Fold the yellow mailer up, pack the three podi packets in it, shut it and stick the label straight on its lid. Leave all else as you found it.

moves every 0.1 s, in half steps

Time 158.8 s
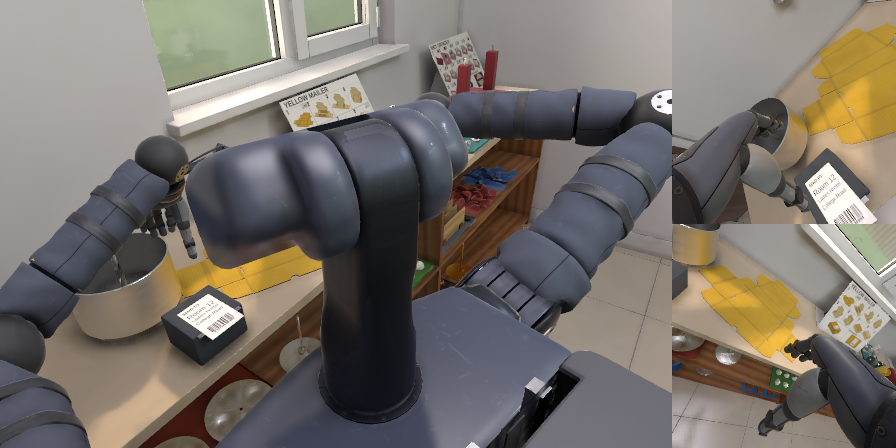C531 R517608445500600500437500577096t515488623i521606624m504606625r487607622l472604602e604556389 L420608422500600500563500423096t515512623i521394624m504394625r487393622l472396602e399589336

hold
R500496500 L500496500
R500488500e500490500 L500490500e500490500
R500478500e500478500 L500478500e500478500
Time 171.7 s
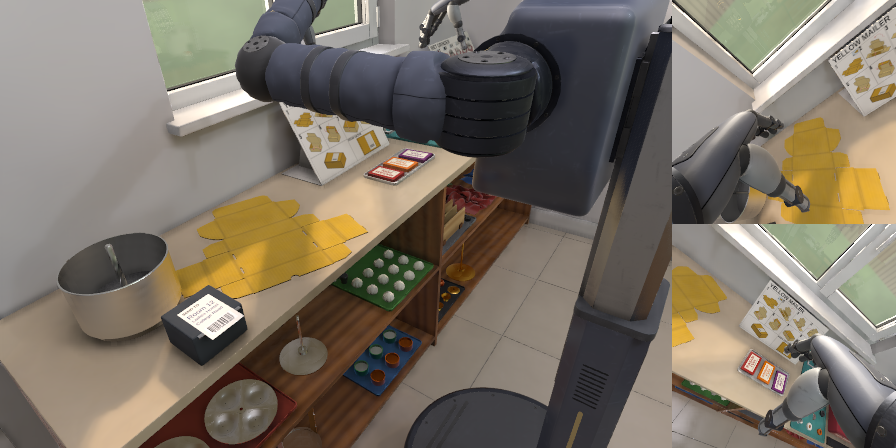C531 R566554554500600500422500563096t515488623i521606624m504606625r487607622l472604602e663502517 L476554511500600500578500437096t515512623i521394624m504394625r487393622l472396602e473535424

R504498502 L504500502 B500500507
hold
R503500499
hold
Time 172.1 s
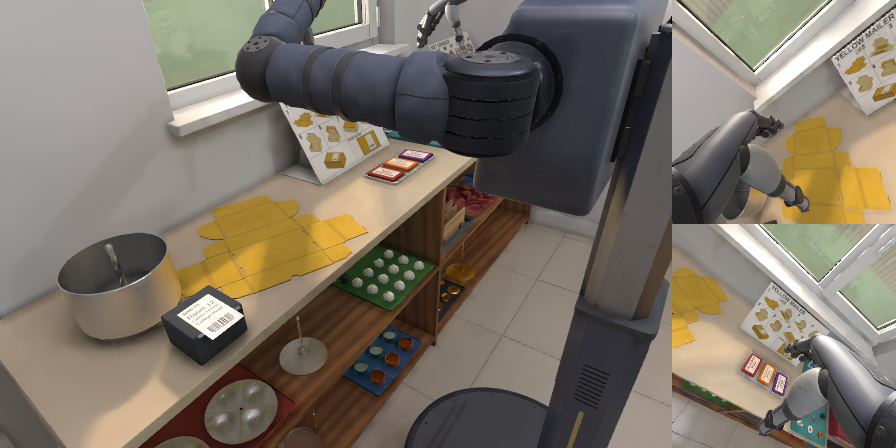C531 R566554554500600500422500562096t515488623i521606624m504606625r487607622l472604602e662502518 L476554511500600500578500438096t515512623i521394624m504394625r487393622l472396602e473535423

hold
hold
Lt507496501i500497499m500499500
Lt537473501i501491496m500491499r500496499
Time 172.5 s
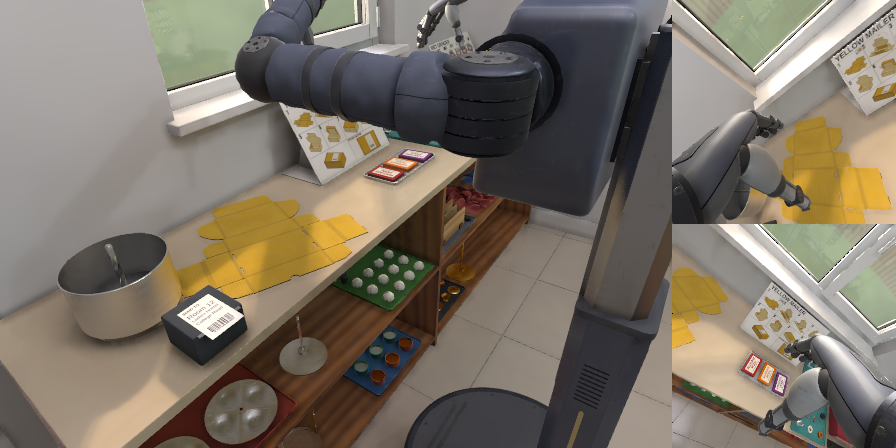C531 R566554554500600500422500562096t515488623i521606624m504606625r487607622l472604602e662502518 L476554511500600500578500438096t519510624i521393624m504393625r487393622l472396602e473535423

Lt558443487i503475486m500478495r498487495l497496497
Lt552417467i505469479m500461482r496472485l494491493
Lt513410453i505469475m500464479r496469480l490484486
Lt487436462m500480487l491484485
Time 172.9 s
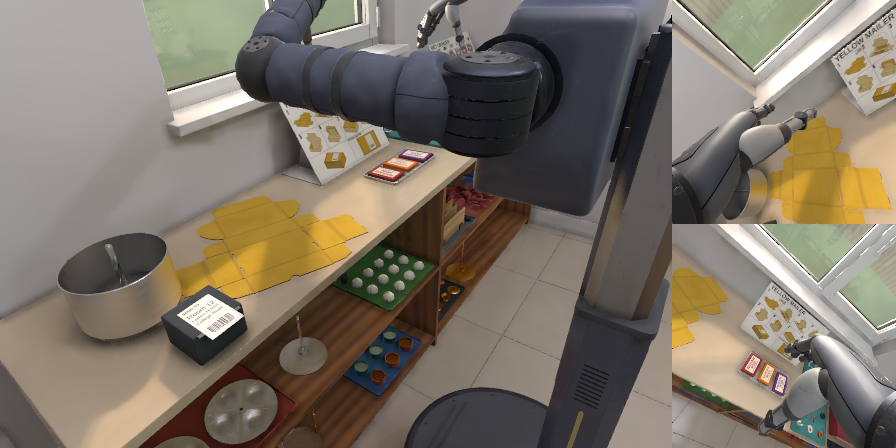C531 R566554554500600500422500562096t515488623i521606624m504606625r487607622l472604602e662502518 L476554511500600500578500438047t577418586i526360601m504353608r484363605l465386596e473535423

Li501497496m501493493r499491492l494492492
Lt487490495i500501501m501501501l497497497
Lt495503506i501511511m500524515r500513510l499501500
Lt490511513i502517513m500581514r503561520l502525513
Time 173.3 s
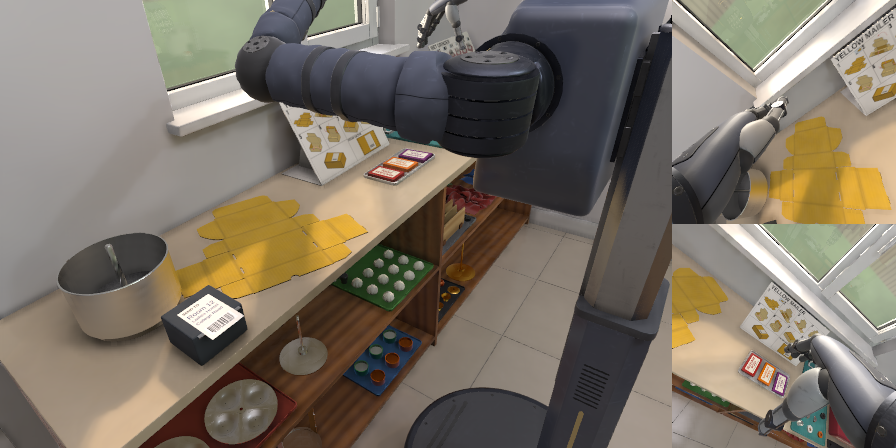C531 R566554554500600500422500562096t515488623i521606624m504606625r487607622l472604602e662502518 L476554511500600500578500437022t558401580i527365606m504363615r483365607l462383592e473535423

Lt483517516i503519514m501605475r506598491l511567505
Lt477518512i502521512m501582446r506588450l516579472
Lt482512508i501511506r504547442l512553451
Lt490505501i500510504l507517460
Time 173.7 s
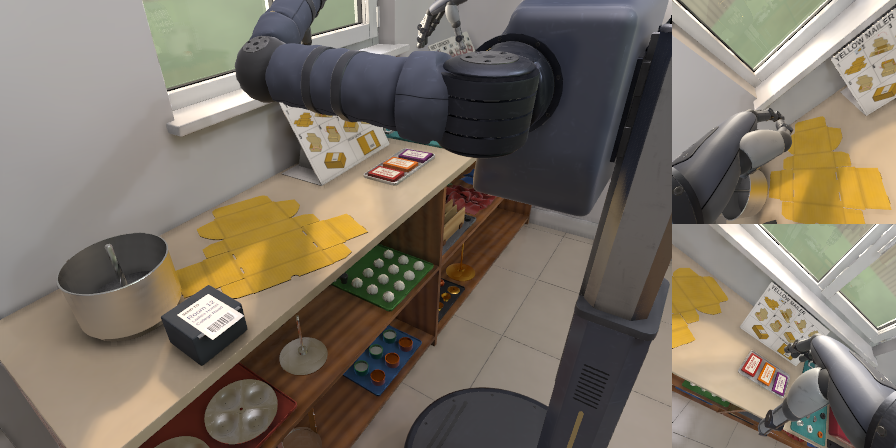C531 R566554554500600500422500562096t515488623i521606624m504606625r487607622l472604602e662502518 L476554511500600500578500438000t534420595i529386620m505461571r490464567l477464565e473535423

Lt497503500m500500493l503499482
Lt500502500m500499495r500499495
R500500500 Lr500499496l501499496
R502504505499502502500 Lt500501500m500499497r500499497l500500498
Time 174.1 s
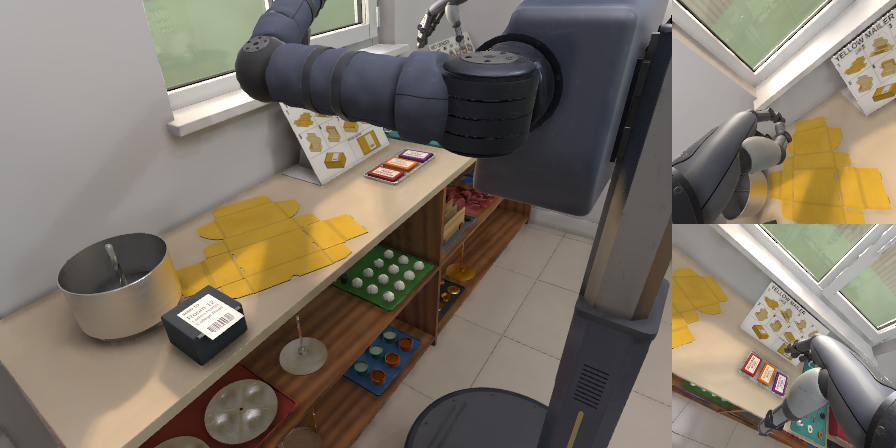C531 R566554554500600500422500563096t515488623i521606624m504606625r487607622l472604602e662502518 L476554511500600500578500437000t533422595i529390621m505460565r490463560l478462555e473535423

R502508513498504504500e505516507
R506516519495506504500e507528513 Lt499500500
R508524527493510505500e507538517
R507534533492512507500e507548520
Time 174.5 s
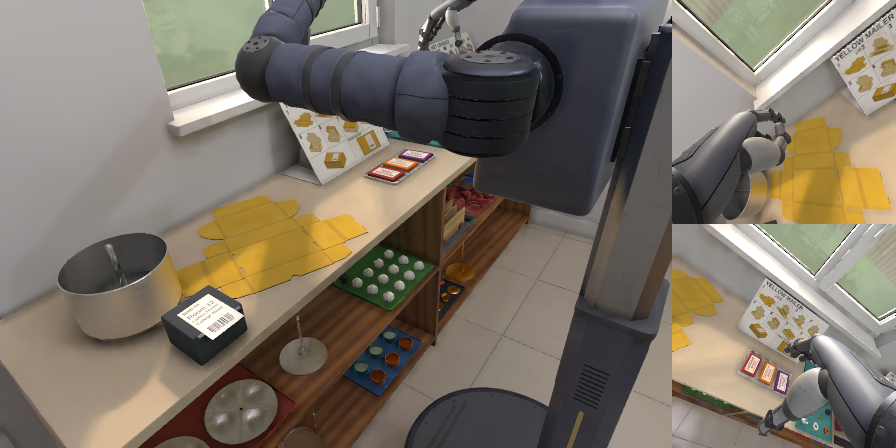C531 R567559559496600496426500567096t515488623i521606624m504606625r487607622l472604602e664508520 L476554511500600500578500437000t533422595i529390621m505460564r490463559l478463554e473535423

R505542537492512507500e506558523
R502554538490514506500e501566528
R500566538487516507500e498574529
R492578536485514506500e489586533
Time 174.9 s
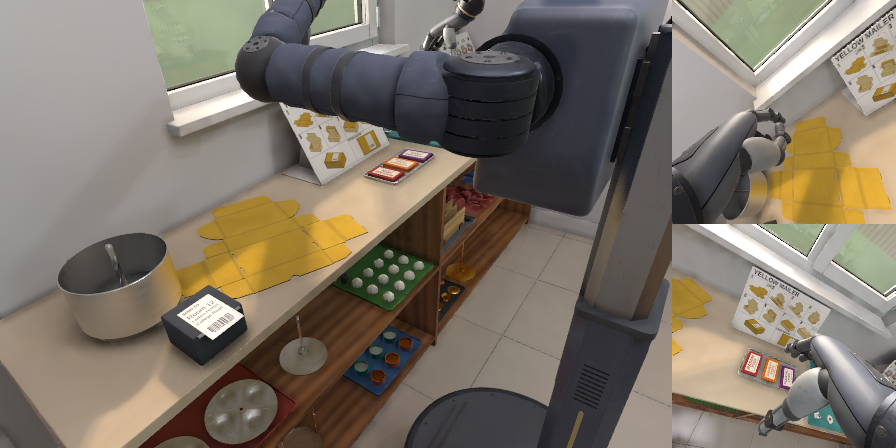C531 R567572567490599487434503575096t515488623i521606624m504606625r487607622l472604602e664522526 L476554511500600500578500437000t533422595i529390621m505460564r490463559l478463554e473535423

R483590532484512505500e482594533
R472600521485512503500
R460608510484512500500e461598531
R446614498486508497500e447596531
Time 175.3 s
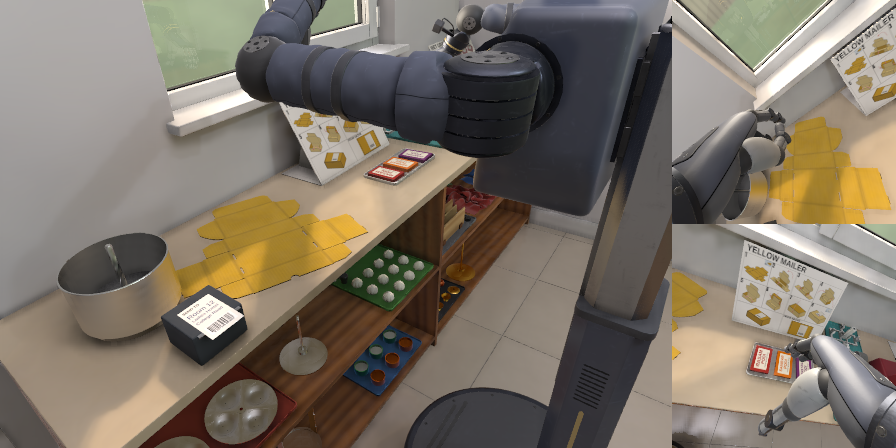C531 R560594571486596475440512579096t515488623i521606624m504606625r487607622l472604602e658544533 L476554511500600500578500438000t533422595i529390621m505460564r490463559l478463554e473535423

R432614486487504495500e436594527
R421612473488502493500e424588523
R413610460490498493500e415582518
R405600449496494491500e409574512
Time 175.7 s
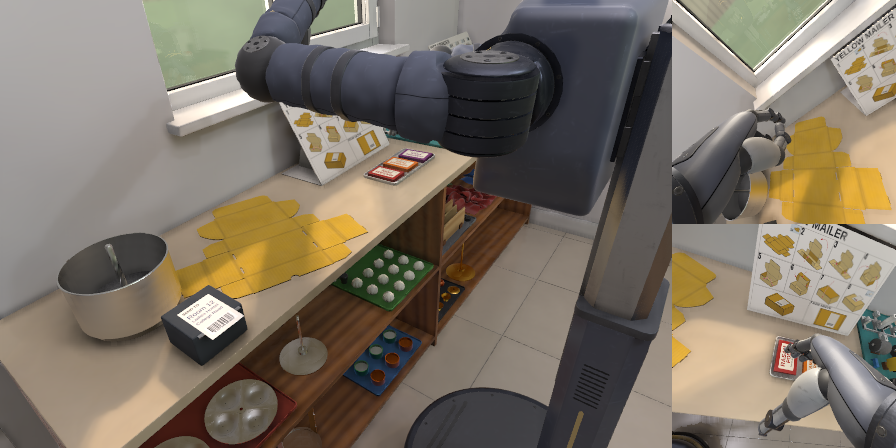C531 R542619564492594467441522577096t515488623i521606624m504606625r487607622l472604602e641563538 L476554511500600500578500438000t533422595i529390621m505460564r490463559l478463554e473535423

R401590440499492490500e403566507
R400578432501490489500e399554502
R400566428505488491500e397544497
R403554427509488491500e398536490
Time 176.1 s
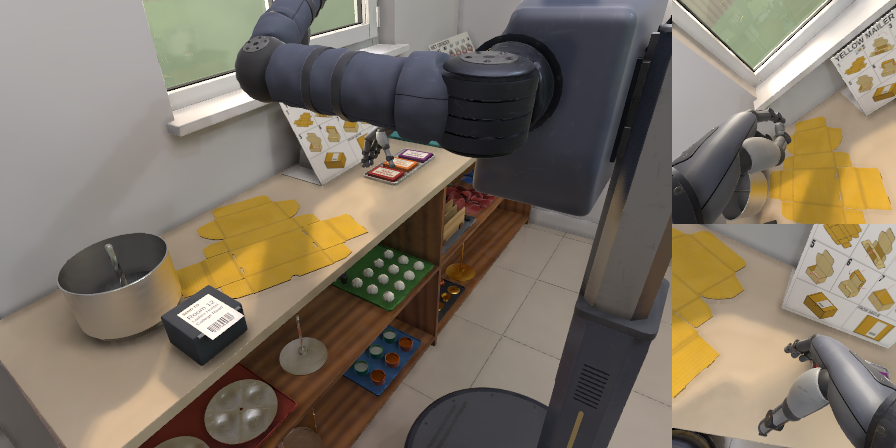C531 R520635549502595468436526573096t515488623i521606624m504606625r487607622l472604602e619576539 L476554511500600500578500438000t533422595i529390621m505460564r490463559l478463554e473535423

R409542428511486492500e402526488
R417532430515486494500e408518485
R423524436515486494500e416512482
R432516441514488496500e424508481
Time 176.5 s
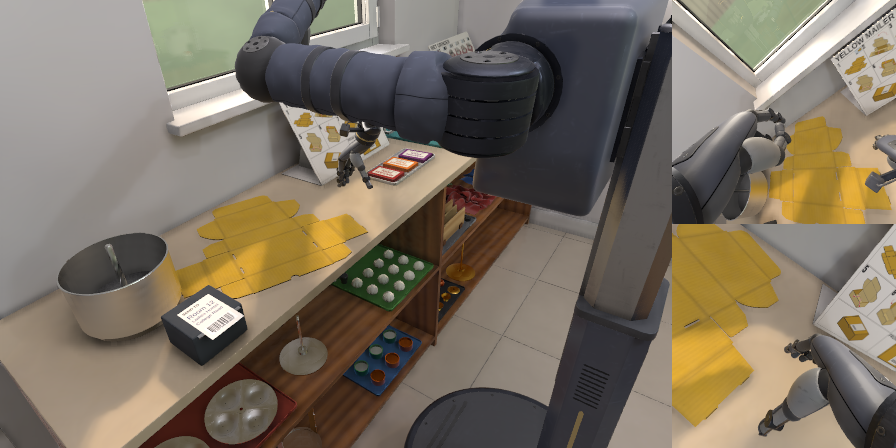C531 R502642535510597478430523568096t515488623i521606624m504606625r487607622l472604602e598580536 L476554511500600500578500438000t533422595i529390621m505460564r490463559l478463554e473535423

R442510448514490499500e435504481
R450506457513490500500e446500482
R462502466512492499500e456498485
R473500474509494500500
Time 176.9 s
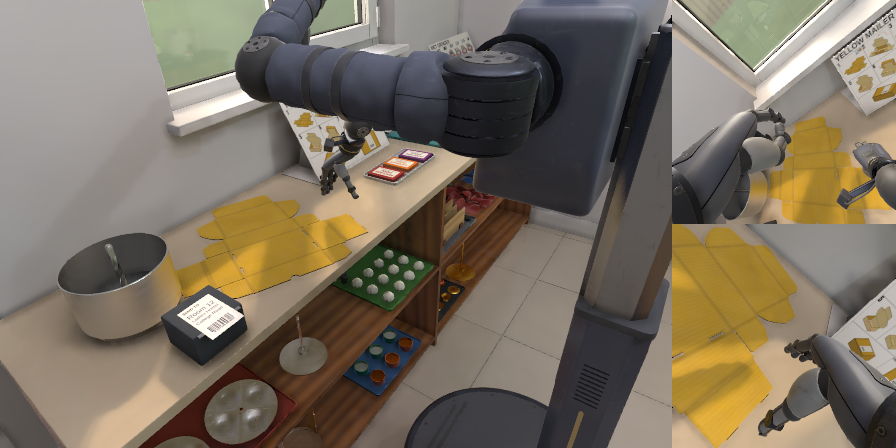C531 R493644527512598487426517565096t515488623i521606624m504606625r487607622l472604602e585580532 L476554511500600500578500437000t533422595i529390621m505460564r490463559l478463554e473535423

R483500482504496500500
R491500491503498499500
hold
hold
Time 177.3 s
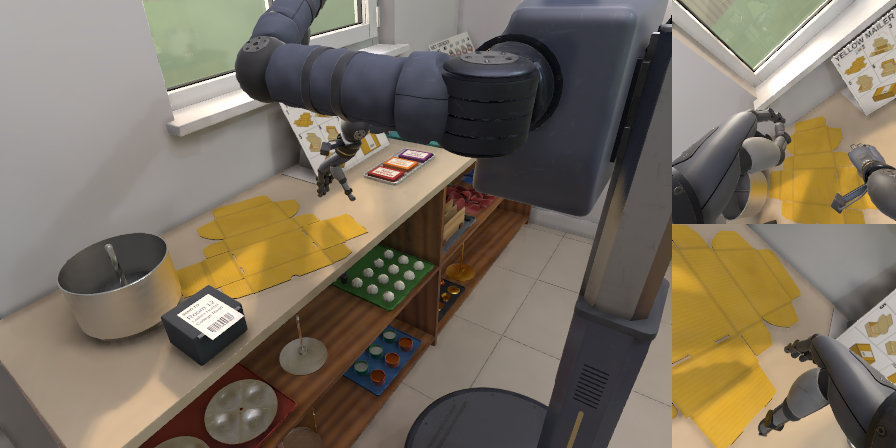C531 R491644525512599490425516564096t515488623i521606624m504606625r487607622l472604602e582581531 L476554511500600500578500437000t533422595i529390621m505460564r490463559l478463554e473535423

Rt500503501i500497501m500497500r500497500l500498501 L478534486502500501500
Rt500511501i500489501m500488500r500488500l500491504 L453568473503500504500
R498500499t500512501i500489501m500488500r500488500 L441580466504500505500
Rt500512500i500488500m500488500r500489500 L441578466504500505500
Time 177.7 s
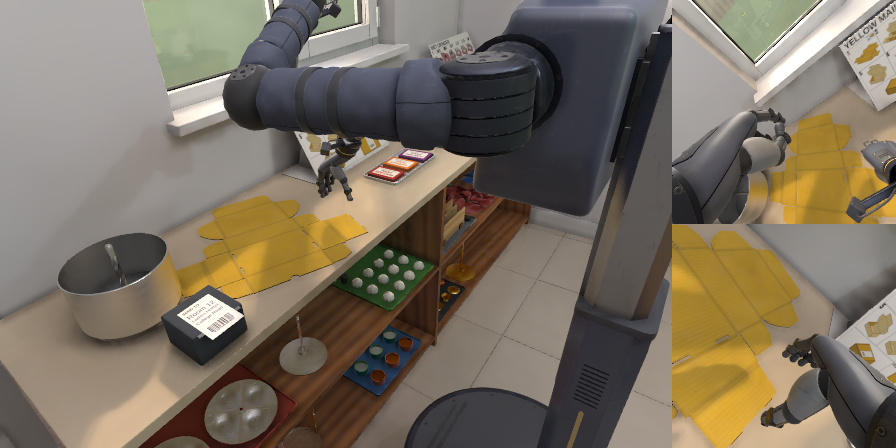C531 R491644525512599490425516564081t515499624i521595626m504595625r488595622l472596606e582581531 L466568505497600502578503438000t533422595i529390621m505460564r490463559l478463554e468544415

Rt500511500i500489500m500488500r500488500l501494503 L443580467504500505500
Rt500512500i500489500m500488500r500488500l501487503 L446578469504500505500e482544445
Rt500513500i500489500m500488500r500488500 L446578469504500505500e486538447
Rt500505500i500499500m500500499r500496500l500493501 L445578468504500505500e489538449
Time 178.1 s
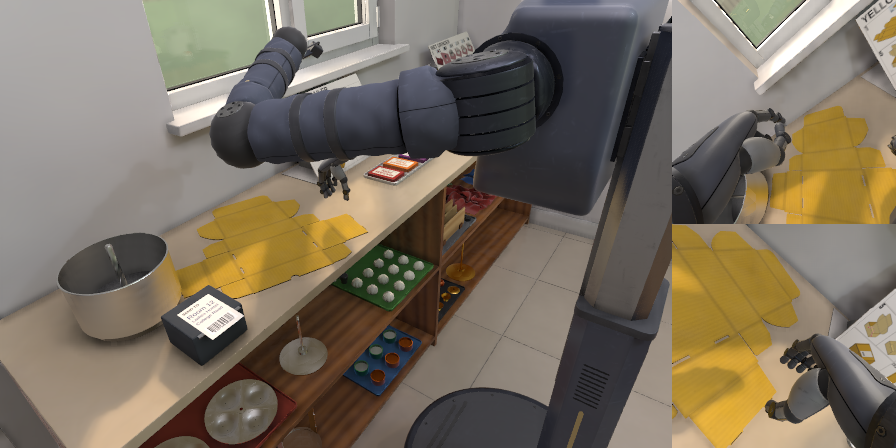C531 R491644525512599490425516564054t515513624i521581626m504581625r488582622l473583609e582581531 L454585499494600505578508438000t533422595i529390621m505460564r490463559l478463554e464553403

Rt501515499i500494500m500497500r500496500l500496500 L445580468503500504500e493538451
Rt500503500i500496500m500497500r500497500 L445578468504500505500e496536452
Rt500509499i500493499m500495500l500497500 L445578468504500505500
Rt499496500i500499500m500498500 L445578468504500505500
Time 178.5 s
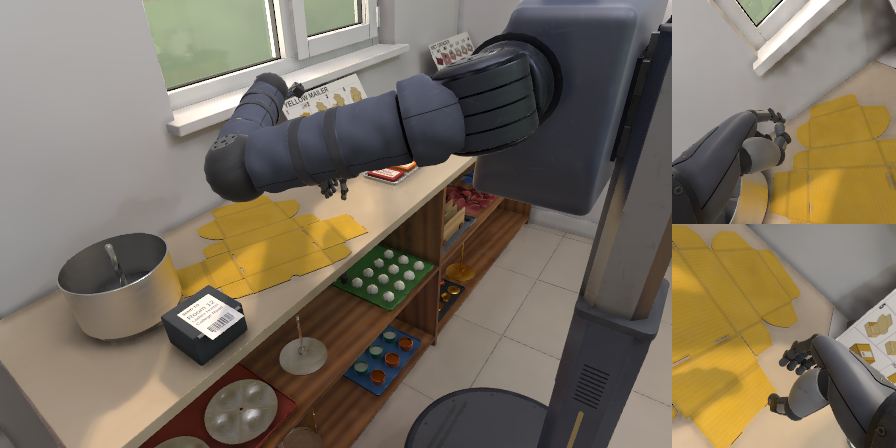C531 R491644525512599490425516564042t515520624i521576625m504579625r488579622l473581609e582581531 L441603492491599508577512438000t533422595i529390621m505460564r490463559l478463554e463562392

Rm500499500 L445578468503498506500
Rm500499500 L445578468503498506500
L446578469504500505500
L446578469504500505500e505524473
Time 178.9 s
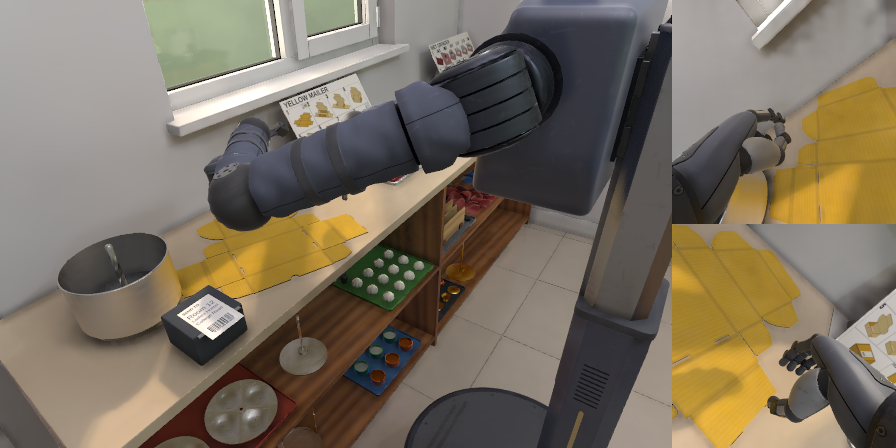C531 R491644525512599490425516564047t515516624i521578626m504578625r488578622l473580609e582581531 L429620485487599510577516439000t533422595i529390621m505460564r490463559l478463554e465569385

L445578468504500505500
L445578468504500505500
L445578468504500505500
L446578469504500505500
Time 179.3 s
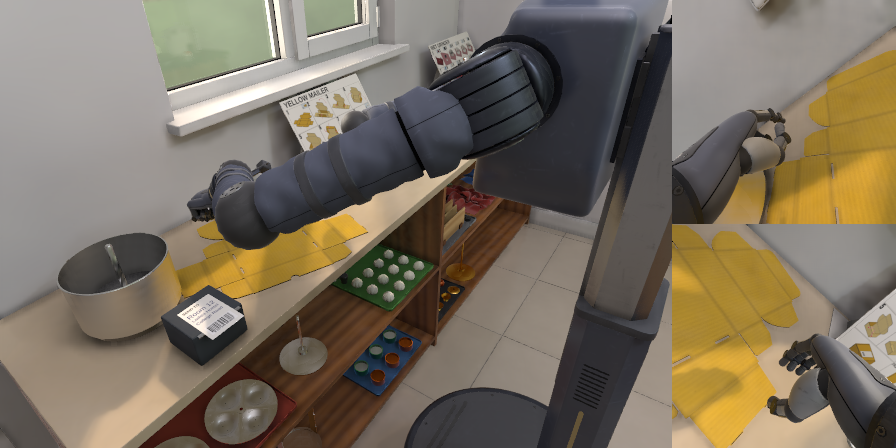C531 R491644525512599490425516564047t515516624i521578626m504578625r488578622l473580609e582581531 L416638478484598513577520439000t533422595i529390621m505460564r490463559l478463554e466575382

L450580471504500505500
R500506500 L456582476504500505500
R500538500 L472582485e521530529
R500568500 L488576493501498503500e522528535
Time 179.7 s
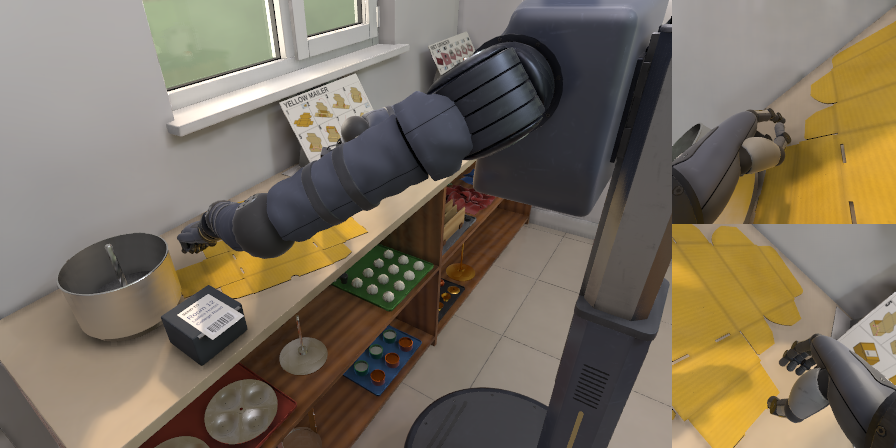C531 R491649525512599490425516564047t515516624i521578626m504578625r488578622l473580609e582582530 L408656473482597515576523439000t533422595i529390621m505460564r490463559l478463554e470582386

R503552499 L496546498
hold
R501500498 L500498500502500501500
hold
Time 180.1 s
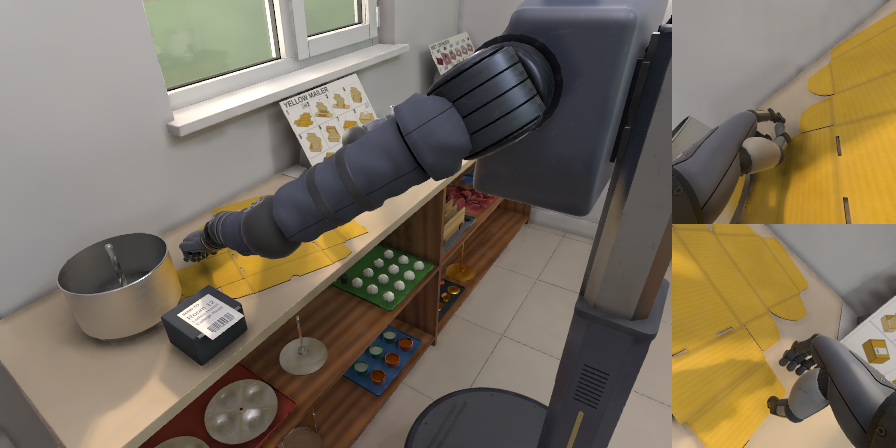C531 R491654525512599490425516564047t515516624i521578626m504578625r488578622l473580609e582585528 L408660473481597515576524440000t533422595i529390621m505460564r490463559l478463554e472584389

hold
hold
hold
R499514502 L500514500
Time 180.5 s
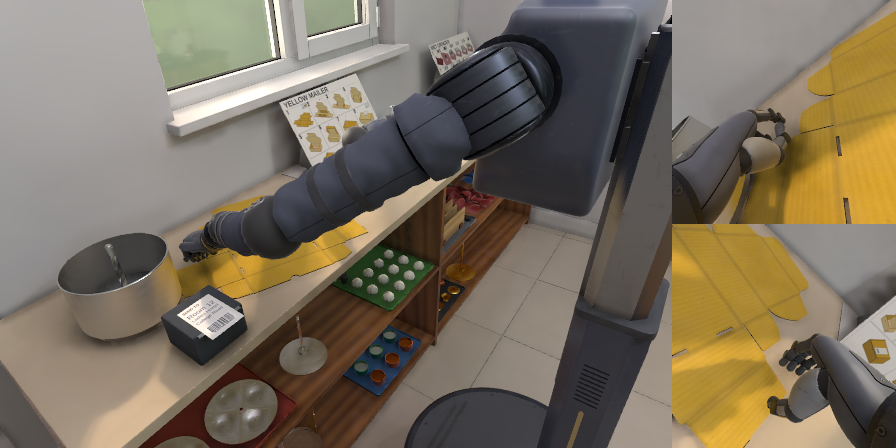C531 R491654525512599490425516564047t515516624i521578626m504578625r488578622l473580609e582585528 L408660473481597515576524440000t533422595i529390621m505460564r490463559l478463554e472584389

R497526501 L498528499
R498530499 L497534501
R499524502 L499530502
R502514501 L502518501
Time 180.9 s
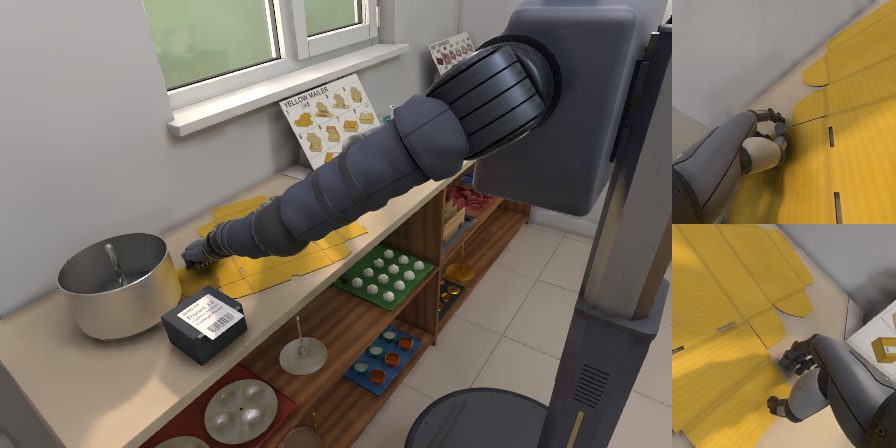C531 R490659525512599490425516564046t515516624i521577625m504578625r488578622l473580609e581587526 L408666474481597515576524440000t533422595i529390621m505460564r490463559l478463554e475587393

R503506499
Li500501501
hold
Li499502501
Li499502501
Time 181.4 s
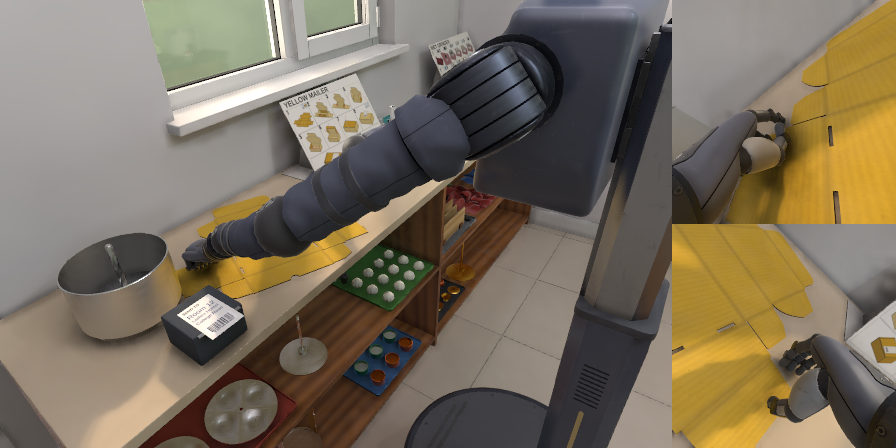C531 R490659525511599490425515564046t515516624i521577625m504578625r488578622l473580609e581587526 L408666473481597516576525440000t533422595i529389621m505460564r490463559l478463554e476587394

R509504500 L509502496498502499500
R522502501 L529500488498506499500
R530502503 L541498483500510500500i500503501
R531502501 L541498483500510500500i500504501
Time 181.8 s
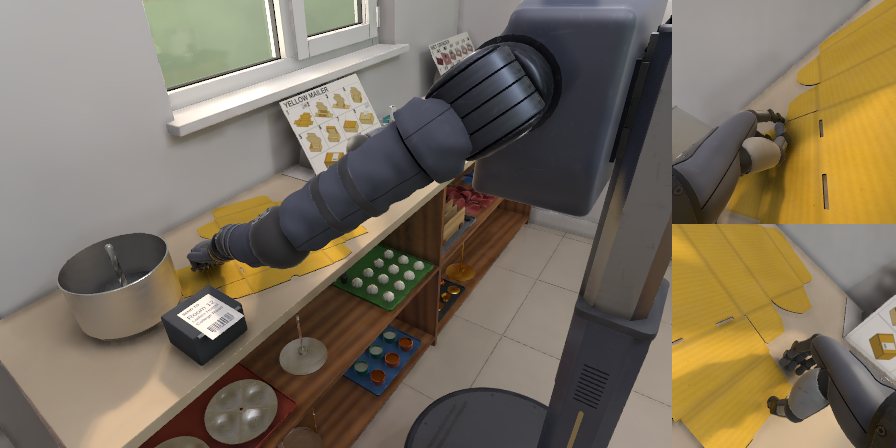C531 R494659525512599490425515564047t515516624i521578626m504578625r488578622l473580609e584587527 L413666471481597516573525437000t533422595i528389621m505460564r490463559l478463554e475589386

R527502501e523494512 L536498488498508499500
R524502502 L535500490498508499500
R525502504 L533502489501510498500i501501501
R526502503 L533502486501510498500
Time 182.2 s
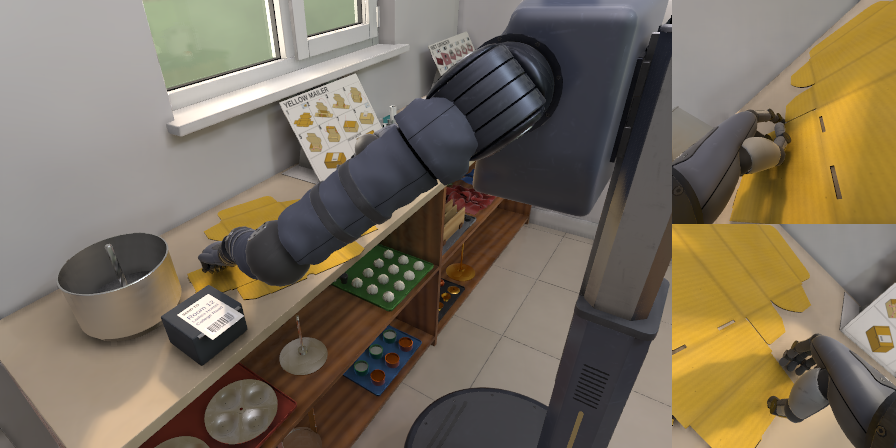C531 R499659525512599490425515564047t515516624i521578626m504578625r488578622l473580609e589586530 L420666469483597517569524432000t533422595i528390621m505460564r490463559l478463554e475589378

R526502503 L532500488500510500500
R523502503i500499499 L532500488500510500500
R527502508 L535500485498512499500i501501500
R535502510 L543502480498514499500e497490464
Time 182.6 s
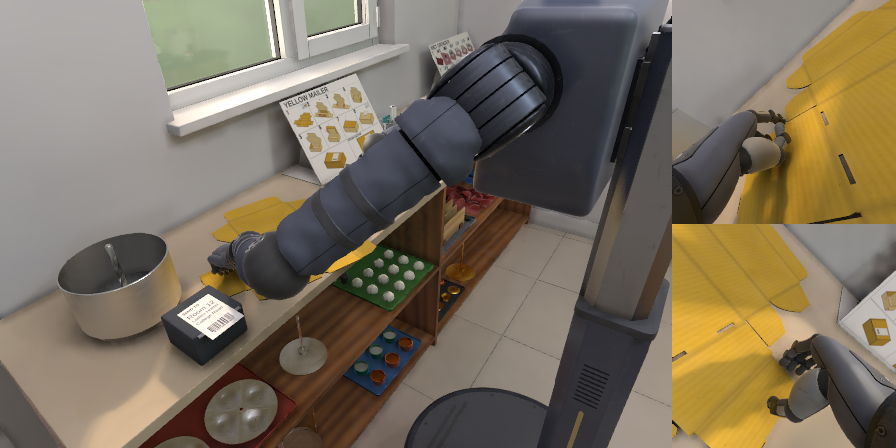C531 R505660526512599490425516564046t515516624i521577625m504578625r488578622l473580609e594586531 L427666465484597518564524427000t533422595i529391622m505460564r490463559l478463554e475589371

R540502510 L552502476500516500500e498490458
R541502508 L555500473500520500500e501490455
R541500508 L555500473501520498500i500502501e502490458
R539500508i500500501 L553502474501518498500
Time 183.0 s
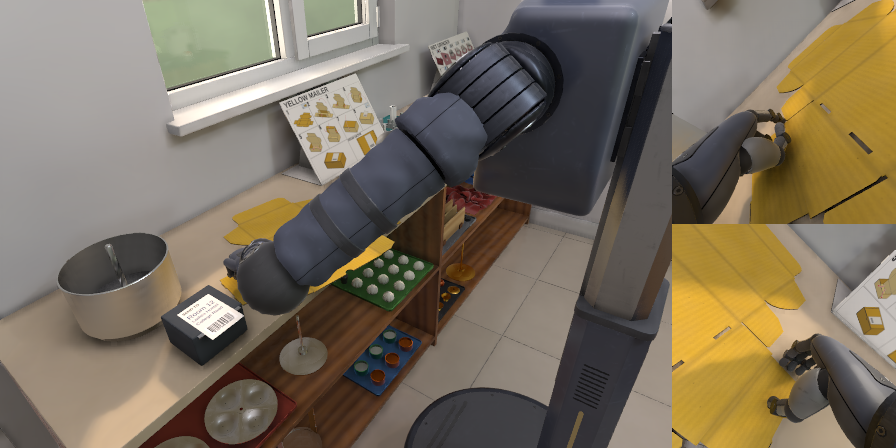C531 R512660528512599490425515564046t515516624i521577625m504578625r488578622l473580609e603585534 L438666461486597520555524420000t533422595i529390621m505460564r490463559l478463554e475587361

R537502507 L551502473498518499500
R537502504 L552502471498520499500
R537502504 L554502472500520500500
R535502503 L552502471500518500500
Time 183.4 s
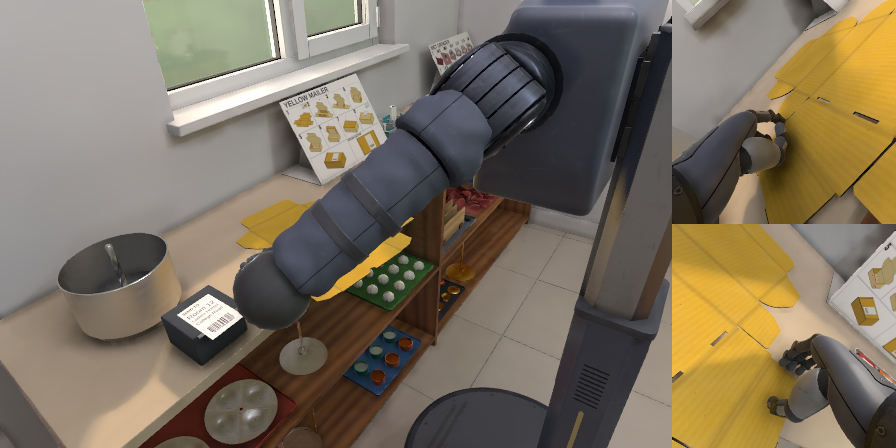C531 R521659529512599490425515564047t515516624i521578625m504578625r488578622l473580609e610583535 L451666454489597522541525412000t533422595i529390621m505460564r490463559l478463554e477586353

R527502501 L538500480498514499500i500502500
L516502491
L503502499
Ri499500500 L500502500
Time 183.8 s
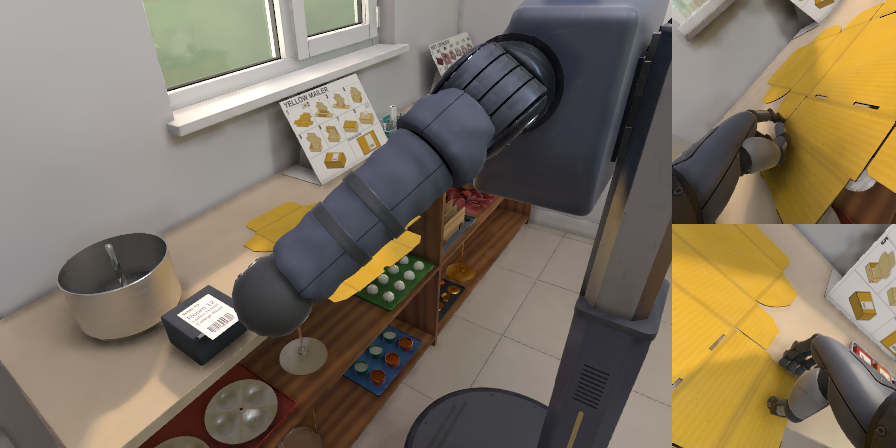C531 R525659529512599490425515564046t515516624i521577625m504578625r488578622l473580609e613583536 L456666451491597522536524410000t533422595i529390621m505460564r490463559l478463554e477584350

R500502500
R500490500 L500490500
R502468501i500501500 L500468500
R495460504494502503500 L520466513504500502500
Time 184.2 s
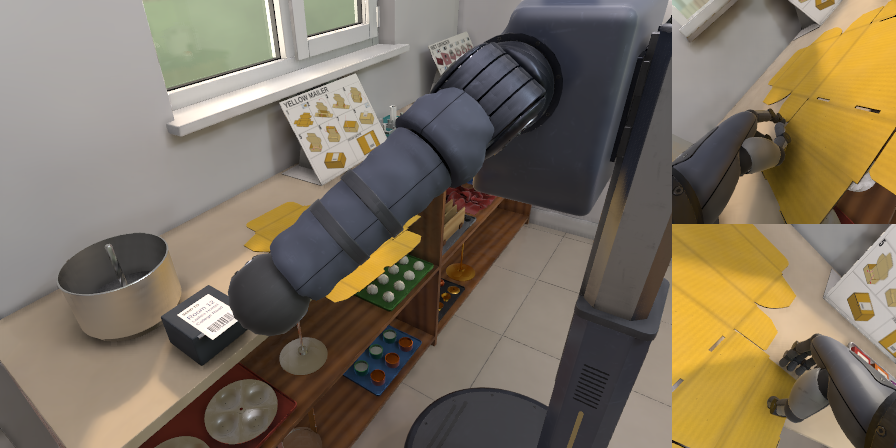C531 R525656530512599490425516564047t515516624i520577625m504578625r488578622l473580609e614581536 L456663451491597522536524410000t533422595i529391621m505460564r490463559l478463554e476582349

R487474511481508510500 L560488532512498504500i500499500
R483486518474512515500e510486507 L589506546515496506500e554574502
R483488518472514514500 L594510549514494508500
R481488519472514514500 L593508550516494509500
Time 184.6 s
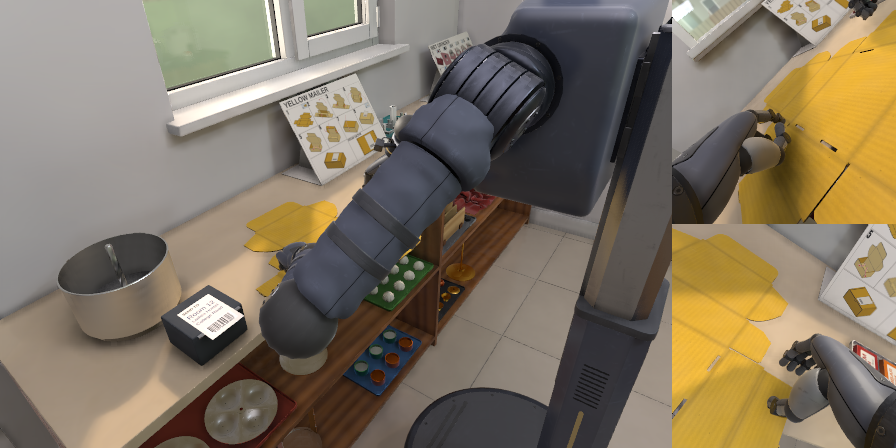C531 R521652532502596473429520567047t515516624i521578625m504578625r488578622l473580609e616579538 L472662460487594531537534413000t533422595i529390621m505460564r490463559l478463554e486595349

R481490519471514516500 L594510549517494507500
R482490516471514516500 L593510546517494507500e591572522
R482488516471514516500 L595510547516494509500e595566526
R482490517472514514500 L573516537512494507500e580550525
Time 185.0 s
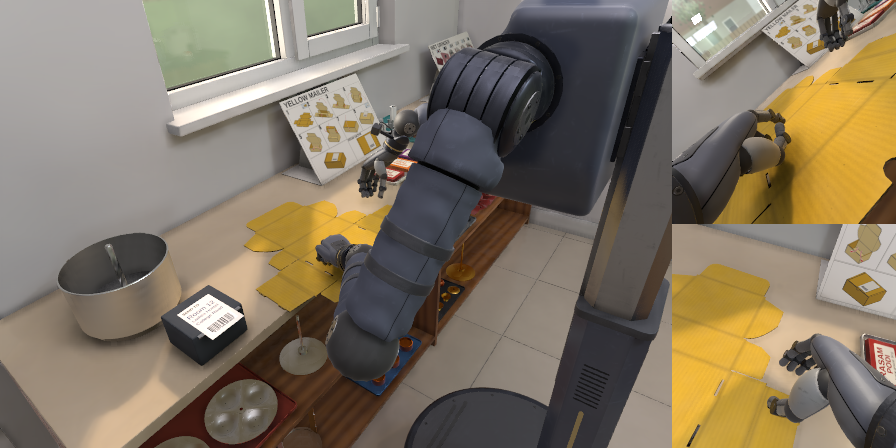C531 R516649535487587453433527569047t515516624i521578625m504578625r488578622l473580609e617578538 L493664471480589541539546420000t533422595i529390621m505460564r490463559l478463554e505611354

R482492517472514514500 L535522519e549528515
R481492515471514516500 L506526506e523512508
R481492515474514515500 L498528499
R482492516474512515500 L498522499506500506500
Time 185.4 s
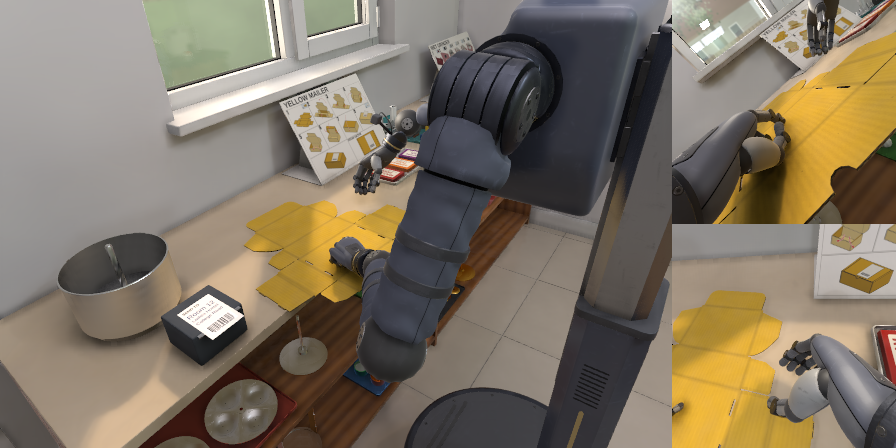C531 R512647538472573438437535569047t515516624i521578625m504578625r488578622l473580609e617580537 L497668473478587544539549422000t532420592i529390621m505460564r490463559l478463554e513615356

R485492515475512513500 L498516499513500514500t500503502e554518497
R485494515475512512500 L496516500516500520500t500504504e555518500
R481494515475512513500 L496518500519500524500e533512506
R481496515475512513500 L495518502521500525500t500505506
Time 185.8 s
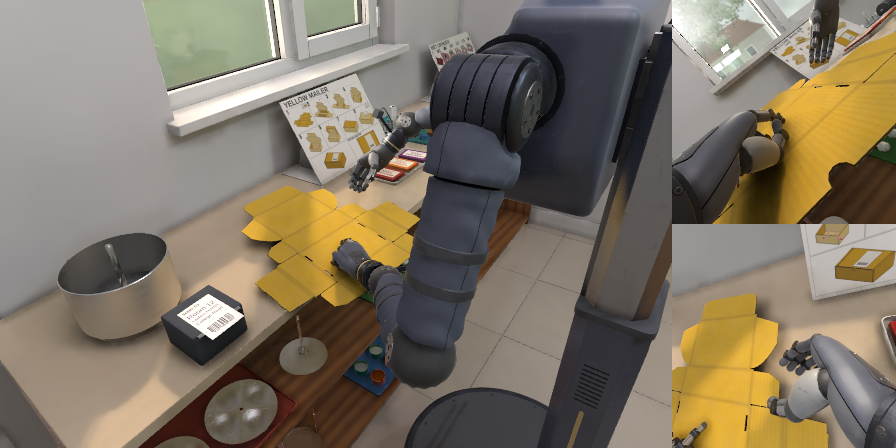C531 R508644540461558429438541567047t515516624i521578625m504578625r488578622l473580609e616584535 L496669474469579553533561428000t532418589i529390621m505459564r490463559l478463554e522618356

R481496515475514513500 L494516503521500525500t500506507m500501500
R480496516472514514500 L493516505521500525500
R478494515471514516500 L494514503514500517500t500507508
R479496514472514514500 L495514504t501508509i500502501
